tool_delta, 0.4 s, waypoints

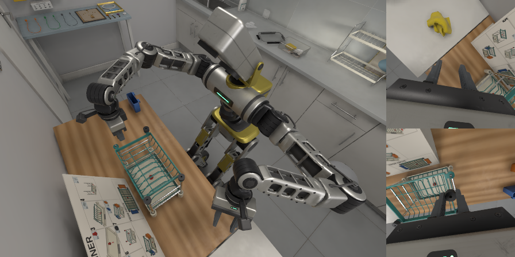R -245 584 398, 0 100 0, -59 0 80, 24. L 135 599 94, -13 91 -40, -95 0 31, 42. Base. Camera 852, 5 79 60, 100 -7 0

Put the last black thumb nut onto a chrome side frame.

R527507501500501500476 L499500500500500500500 B500500500
